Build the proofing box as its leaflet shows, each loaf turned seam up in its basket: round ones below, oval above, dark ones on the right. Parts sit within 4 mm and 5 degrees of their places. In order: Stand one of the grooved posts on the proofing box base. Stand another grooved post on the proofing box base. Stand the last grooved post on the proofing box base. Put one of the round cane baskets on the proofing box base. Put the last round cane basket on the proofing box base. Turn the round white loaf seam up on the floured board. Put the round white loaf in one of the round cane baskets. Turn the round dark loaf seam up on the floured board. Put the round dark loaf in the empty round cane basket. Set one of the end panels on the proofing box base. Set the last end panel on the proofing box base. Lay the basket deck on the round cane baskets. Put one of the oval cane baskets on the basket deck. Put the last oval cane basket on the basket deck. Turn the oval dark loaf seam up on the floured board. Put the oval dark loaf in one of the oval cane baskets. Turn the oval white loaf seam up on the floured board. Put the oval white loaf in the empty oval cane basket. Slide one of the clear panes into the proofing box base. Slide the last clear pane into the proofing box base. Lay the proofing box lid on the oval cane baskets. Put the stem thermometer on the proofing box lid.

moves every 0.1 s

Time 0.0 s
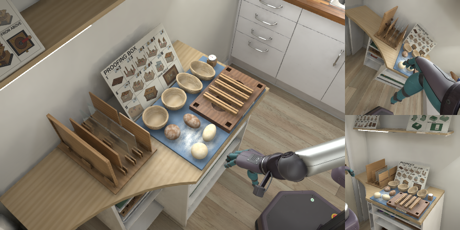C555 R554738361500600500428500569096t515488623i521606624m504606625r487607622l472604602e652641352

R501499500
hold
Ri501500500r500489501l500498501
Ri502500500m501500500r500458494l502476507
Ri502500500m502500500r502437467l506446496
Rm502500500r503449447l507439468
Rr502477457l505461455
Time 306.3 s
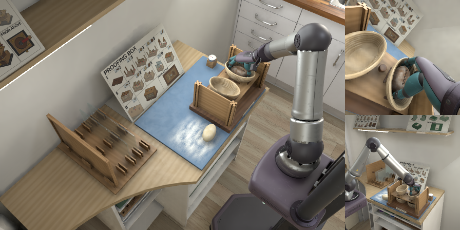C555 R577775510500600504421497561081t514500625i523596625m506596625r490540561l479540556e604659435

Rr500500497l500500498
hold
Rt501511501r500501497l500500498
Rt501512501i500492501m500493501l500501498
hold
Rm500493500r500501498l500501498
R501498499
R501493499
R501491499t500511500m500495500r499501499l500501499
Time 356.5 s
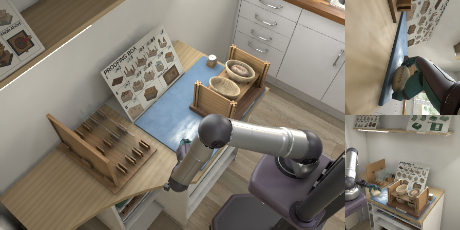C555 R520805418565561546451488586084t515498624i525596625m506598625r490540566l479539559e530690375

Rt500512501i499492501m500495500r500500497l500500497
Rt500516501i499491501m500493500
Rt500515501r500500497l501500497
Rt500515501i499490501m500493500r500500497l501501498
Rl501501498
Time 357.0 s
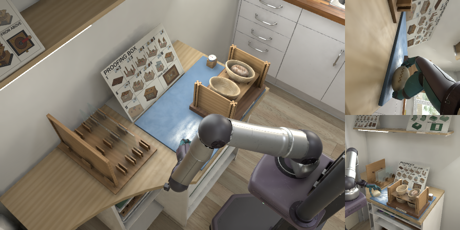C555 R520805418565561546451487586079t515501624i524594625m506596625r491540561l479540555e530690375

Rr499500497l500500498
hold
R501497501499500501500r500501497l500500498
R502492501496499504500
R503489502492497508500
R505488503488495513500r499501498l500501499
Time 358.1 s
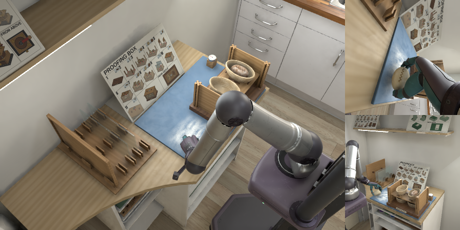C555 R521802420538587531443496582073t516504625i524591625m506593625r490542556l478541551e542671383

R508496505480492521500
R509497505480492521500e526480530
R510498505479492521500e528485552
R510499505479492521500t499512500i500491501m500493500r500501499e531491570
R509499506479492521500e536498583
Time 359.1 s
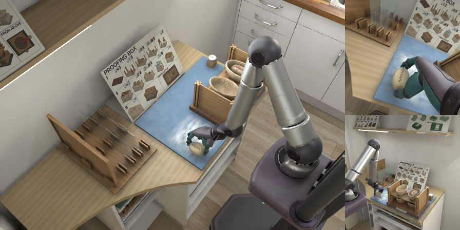C555 R524802422482595476425502566070t514505625i524589626m506591626r490543556l478541551e572668434

R503503506484493519500
R502505506487495516500
R502506505491496512500
R501505503494498509500
hold
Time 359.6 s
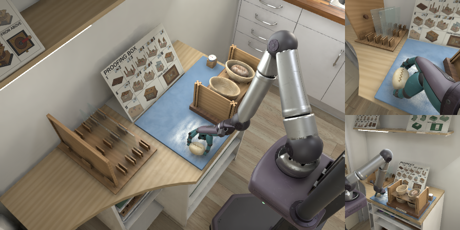C555 R525804424466584458421498561069t514506625i524589626m506591626r490543556l478541551e592683455

hold
hold
hold
R501500500t502509500i500495500m499496500
Rt501503500i500498500m500499500
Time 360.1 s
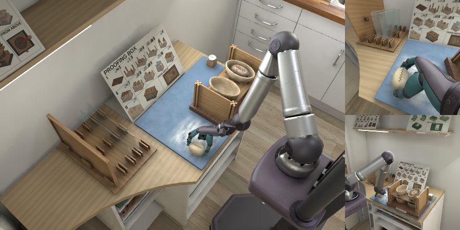C555 R524804424465583457420497561069t515506625i524589626m506591626r490543556l478541551e594685457

Rt500499500i500501500m500501500
Rt499497500i500503500m501503500
Rt500495500i500505500m500505500
Rt500483498i499513499m500515499r500500503l500499502
Rt501482496i499511499m500512499r500499504l500498505
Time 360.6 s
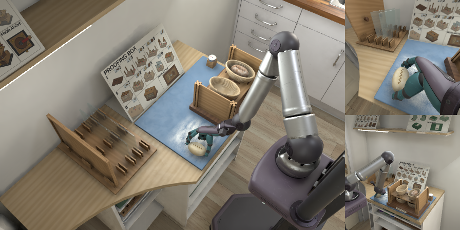C555 R525804424464583457421497561093t514493624i524600626m506602626r490542557l478541552e594685457

Rt501488497r500498507l500499504
Rt500498500i500504499r500499504
Rr500501503l501500502
Rt500502501r500500502
Rr500500502
Rl500500502
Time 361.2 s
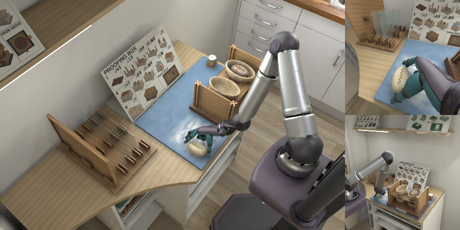C555 R525804424464583457421497561096t515488623i524606624m506606625r490541564l478540558e594685457

Rr500500502
hold
Rr500499501
Rl501499501
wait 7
R501498500
R502490501
R503482502501499499500
R502480501506499496500
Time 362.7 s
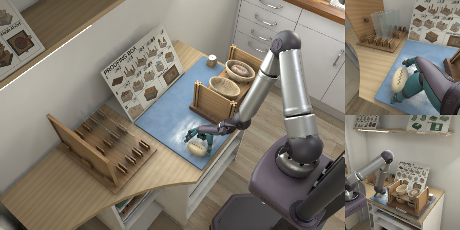C555 R525802424465583457420497561096t515488623i524606624m506606625r490540566l479539560e596682456

R501484499510499492500
R498488497513499490500
R497491496515498489500
R498492495516498489500
R498493496516498489500
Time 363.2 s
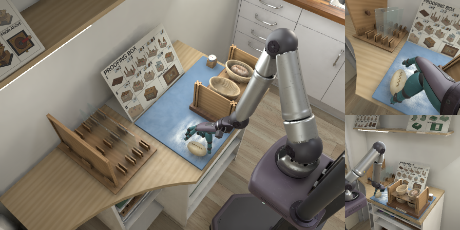C555 R525798424477593472419497558096t515488623i524606624m506606625r490540566l479539560e583668440

R498494496516499489500
R498494496516499488500
R498494495516499488500
R498494495516498489500
R498495496514498490500
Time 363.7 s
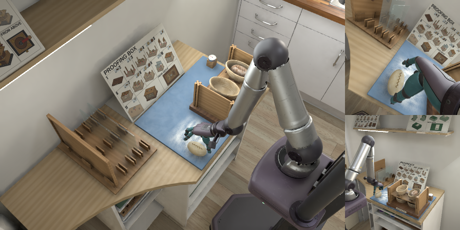C555 R524796423492599494417497556096t515488623i524606624m506606625r490540566l479539560e569659418

R498495497512499492500
hold
R500497499504500497500
hold
hold
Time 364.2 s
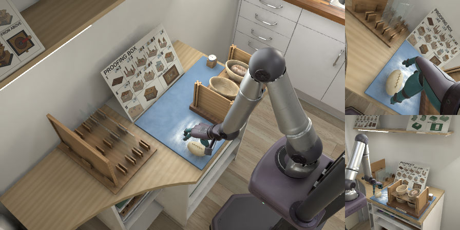C555 R524794423500600504416497555096t515488623i524606624m506606625r490540566l479539560e565657408

hold
hold
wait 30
R502507500500499500500
R502514501
R502521501
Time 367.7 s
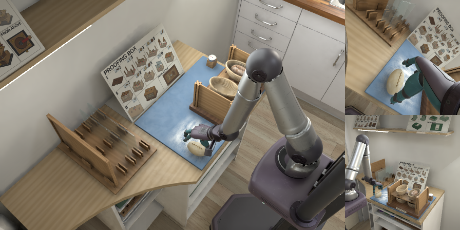C555 R524796423500600504416498554096t515488623i524606624m506606625r490540566l479539560e563659409

R502523502500499501500
R502522501
R502518500
R501511499
R501505500
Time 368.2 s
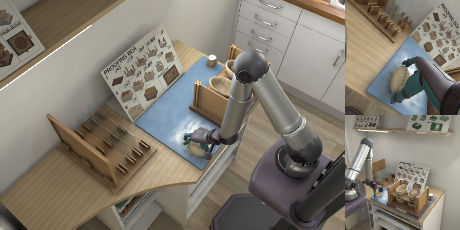C555 R524805423500600504416497553096t515488623i524606624m506606625r490540566l479539560e556666415

hold
hold
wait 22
Rt500511501i500495501m500493500
Rt500517501i500488501m500487500
Rt500516501i500487501m500487500
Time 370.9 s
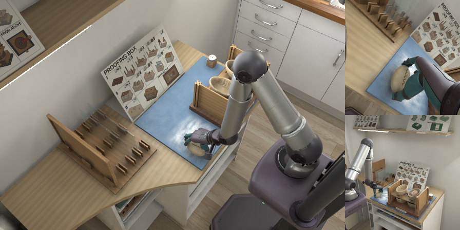C555 R524805423499600504416497554087t515497624i524599625m506599625r490540566l479539560e556667415

Rt500502500i500494500m500498500
Rt500506501i499499501m500497501l500500499
Rt500512502i499497502m500495501r500500497l500500498
Rt500516502i499495502m500493501l501500497
Ri500494501r500500497
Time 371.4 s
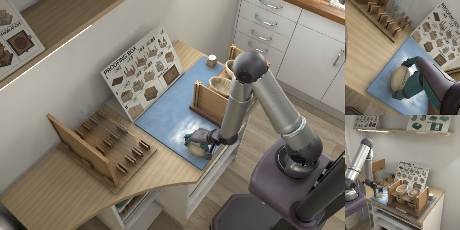C555 R524805423499600504416497554083t515500625i524598626m506598626r490540563l479539557e556667415

Ri500493501m500493500r500500497l501501497
Rr500500497
R501498500r500500497l500500498
R501491500r500500497l500500498
R501481500
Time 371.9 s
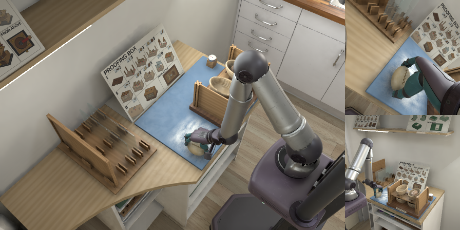C555 R524804423499600504416497554079t515502625i524597626m506596625r490540559l479539554e556666415

R502472502t500511500r500501497l500501498
R502465505502500500500
R503460514504500501500
R502455524507501502500t501510500i499493501m500493500r500501499l500501499
R503453533509501503500
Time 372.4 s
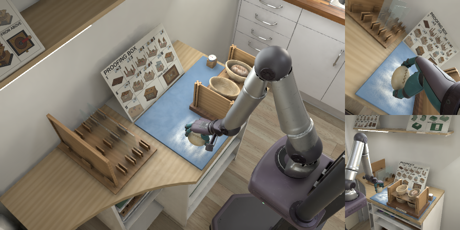C555 R524789429498600509416493554076t515504625i524596626m506595626r490541557l478541552e568655407

R504452538510501503500
R507452540510501504500t500511500r499502499l500501499
R510451540509501505500
R515451539507501507500
R520451537505501509500t500511500i500493500m500494500
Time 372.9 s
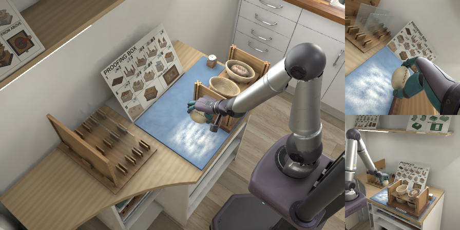C555 R526769445491597521418481553074t515505625i523595626m506594626r490543556l478542550e586646400

R525455533501500510500
R527460528499499510500
R528466525497499509500
R527472524495499507500
R526476525493498505500t500512499i499494500m500494499
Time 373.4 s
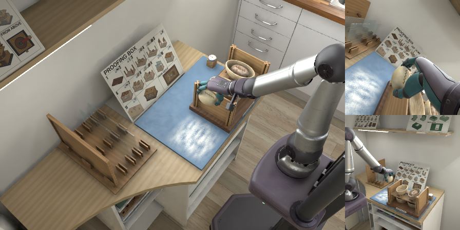C555 R536754457478596518420472553073t515505625i524593626m506592626r490543556l478542550e603642395

R526479526491498503500
R527486530489499500500
R529492535487500497500
R531502540488501493500
R532513544492503488500
